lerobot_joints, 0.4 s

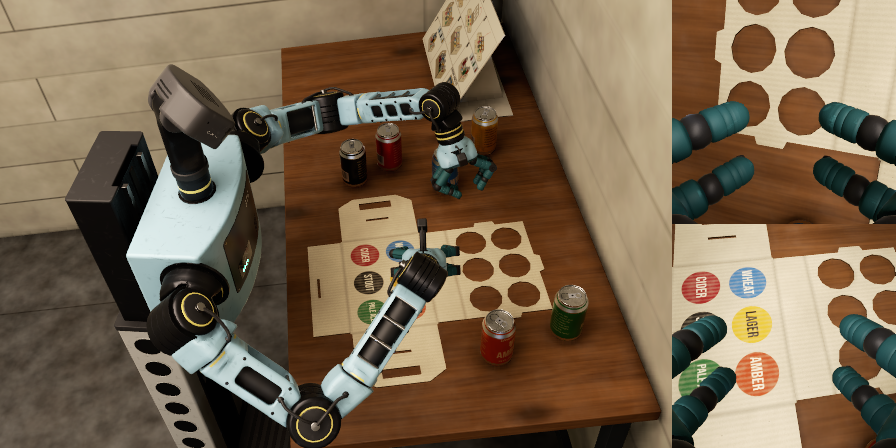R joints 46 17 -41 101 -104 81 -126, 460 66 191, -2 76 -65, 100 6 4, 64, tips 19 -40 124, 19 40 124, -19 40 124, -19 -40 124. L joints 45 54 -29 99 -105 88 -136, 547 275 170, 31 -32 -89, -93 -30 -22, 34, tips 19 25 110, 19 -25 110, -19 -25 110, -19 25 110. Torso joints 633. Base. Camera 513 -933 1353, -15 67 -72, 99 12 -9
{"right_j1.pos": 46.2, "right_j2.pos": 17.3, "right_j3.pos": -40.8, "right_j4.pos": 101.0, "right_j5.pos": -103.5, "right_j6.pos": 81.1, "right_j7.pos": -126.2, "right_grip.pos": 57, "right_thumb_x.pos": 18.6, "right_thumb_y.pos": -40.2, "right_thumb_z.pos": 123.7, "right_index_x.pos": 18.6, "right_index_y.pos": 39.6, "right_index_z.pos": 123.9, "right_middle_x.pos": -18.6, "right_middle_y.pos": 39.6, "right_middle_z.pos": 123.9, "right_ring_x.pos": -18.6, "right_ring_y.pos": -39.6, "right_ring_z.pos": 123.9, "left_j1.pos": 44.9, "left_j2.pos": 53.9, "left_j3.pos": -29.0, "left_j4.pos": 99.2, "left_j5.pos": -104.5, "left_j6.pos": 88.2, "left_j7.pos": -136.3, "left_grip.pos": 31, "left_thumb_x.pos": 18.6, "left_thumb_y.pos": 25.2, "left_thumb_z.pos": 109.8, "left_index_x.pos": 18.6, "left_index_y.pos": -25.5, "left_index_z.pos": 109.7, "left_middle_x.pos": -18.6, "left_middle_y.pos": -25.5, "left_middle_z.pos": 109.7, "left_ring_x.pos": -18.6, "left_ring_y.pos": 25.5, "left_ring_z.pos": 109.7, "t1.pos": 632.8, "forward.pos": 0.0, "left.pos": 0.0, "turn_left.pos": 0.0}

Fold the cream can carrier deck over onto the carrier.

{"right_j1.pos": 54.3, "right_j2.pos": 0.9, "right_j3.pos": -48.5, "right_j4.pos": 77.1, "right_j5.pos": -105.2, "right_j6.pos": 81.3, "right_j7.pos": -135.2, "right_grip.pos": 57, "right_thumb_x.pos": 18.6, "right_thumb_y.pos": -40.5, "right_thumb_z.pos": 123.3, "right_index_x.pos": 18.6, "right_index_y.pos": 39.7, "right_index_z.pos": 123.6, "right_middle_x.pos": -18.6, "right_middle_y.pos": 39.7, "right_middle_z.pos": 123.6, "right_ring_x.pos": -18.6, "right_ring_y.pos": -39.7, "right_ring_z.pos": 123.6, "left_j1.pos": 47.2, "left_j2.pos": 51.7, "left_j3.pos": -31.0, "left_j4.pos": 97.9, "left_j5.pos": -106.6, "left_j6.pos": 89.1, "left_j7.pos": -136.4, "left_grip.pos": 31, "left_thumb_x.pos": 18.6, "left_thumb_y.pos": 25.2, "left_thumb_z.pos": 109.7, "left_index_x.pos": 18.6, "left_index_y.pos": -25.7, "left_index_z.pos": 110.3, "left_middle_x.pos": -18.6, "left_middle_y.pos": -25.7, "left_middle_z.pos": 110.3, "left_ring_x.pos": -18.6, "left_ring_y.pos": 25.7, "left_ring_z.pos": 110.3, "t1.pos": 633.1, "forward.pos": -0.1, "left.pos": 0.0, "turn_left.pos": 0.0}
